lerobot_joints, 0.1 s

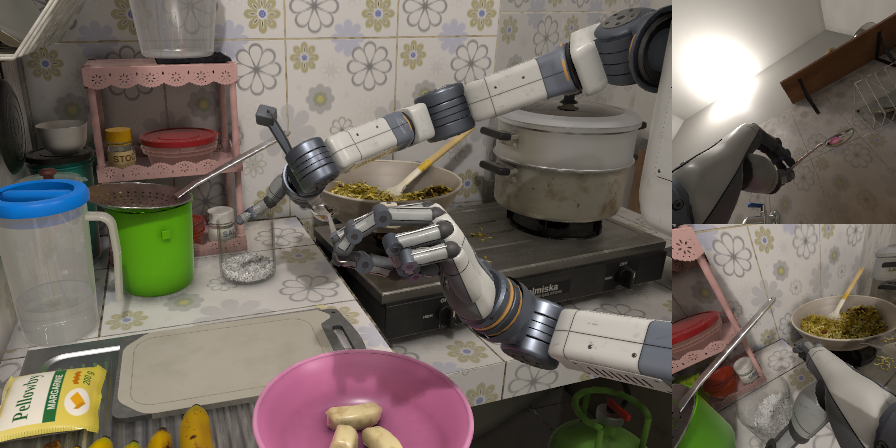R joints 58 41 -68 69 15 -106 173, 524 -442 133, 53 -53 -67, -71 -70 0, 96, tips 14 -36 106, 21 129 107, 4 130 108, -13 127 106, -31 122 87. L joints 47 25 -90 90 -81 -83 124, 533 25 249, 99 -13 -1, -2 -10 -99, 0, tips 15 -40 125, 24 -54 125, 6 -53 125, -10 -43 56, -22 -41 51. Torso joints 604. Camera 686 485 455, -28 -89 -35, -96 30 0
{"right_j1.pos": 58.4, "right_j2.pos": 41.1, "right_j3.pos": -67.9, "right_j4.pos": 68.5, "right_j5.pos": 15.4, "right_j6.pos": -106.0, "right_j7.pos": 172.8, "right_grip.pos": 100, "right_thumb_x.pos": 14.3, "right_thumb_y.pos": -36.5, "right_thumb_z.pos": 106.2, "right_index_x.pos": 21.0, "right_index_y.pos": 129.2, "right_index_z.pos": 106.6, "right_middle_x.pos": 3.9, "right_middle_y.pos": 130.1, "right_middle_z.pos": 108.3, "right_ring_x.pos": -12.6, "right_ring_y.pos": 127.3, "right_ring_z.pos": 106.4, "right_little_x.pos": -30.7, "right_little_y.pos": 122.2, "right_little_z.pos": 86.7, "left_j1.pos": 47.2, "left_j2.pos": 25.1, "left_j3.pos": -90.0, "left_j4.pos": 90.1, "left_j5.pos": -81.2, "left_j6.pos": -83.4, "left_j7.pos": 123.5, "left_grip.pos": 0, "left_thumb_x.pos": 15.0, "left_thumb_y.pos": -39.9, "left_thumb_z.pos": 124.9, "left_index_x.pos": 23.5, "left_index_y.pos": -53.9, "left_index_z.pos": 125.1, "left_middle_x.pos": 5.9, "left_middle_y.pos": -52.8, "left_middle_z.pos": 124.7, "left_ring_x.pos": -10.3, "left_ring_y.pos": -43.1, "left_ring_z.pos": 56.0, "left_little_x.pos": -21.9, "left_little_y.pos": -41.5, "left_little_z.pos": 50.9, "t1.pos": 603.6}

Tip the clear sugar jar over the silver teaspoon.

{"right_j1.pos": 58.1, "right_j2.pos": 39.1, "right_j3.pos": -68.1, "right_j4.pos": 63.0, "right_j5.pos": 14.6, "right_j6.pos": -102.2, "right_j7.pos": 172.5, "right_grip.pos": 100, "right_thumb_x.pos": 15.2, "right_thumb_y.pos": -29.1, "right_thumb_z.pos": 112.9, "right_index_x.pos": 21.0, "right_index_y.pos": 123.4, "right_index_z.pos": 112.0, "right_middle_x.pos": 3.9, "right_middle_y.pos": 124.1, "right_middle_z.pos": 112.7, "right_ring_x.pos": -12.7, "right_ring_y.pos": 123.6, "right_ring_z.pos": 110.7, "right_little_x.pos": -29.1, "right_little_y.pos": 119.8, "right_little_z.pos": 89.2, "left_j1.pos": 47.2, "left_j2.pos": 25.1, "left_j3.pos": -90.0, "left_j4.pos": 90.1, "left_j5.pos": -81.2, "left_j6.pos": -83.4, "left_j7.pos": 123.6, "left_grip.pos": 0, "left_thumb_x.pos": 16.0, "left_thumb_y.pos": -50.3, "left_thumb_z.pos": 121.6, "left_index_x.pos": 22.9, "left_index_y.pos": -50.3, "left_index_z.pos": 123.8, "left_middle_x.pos": 5.5, "left_middle_y.pos": -46.4, "left_middle_z.pos": 121.3, "left_ring_x.pos": -10.7, "left_ring_y.pos": -42.6, "left_ring_z.pos": 55.7, "left_little_x.pos": -21.5, "left_little_y.pos": -41.5, "left_little_z.pos": 50.8, "t1.pos": 603.6}
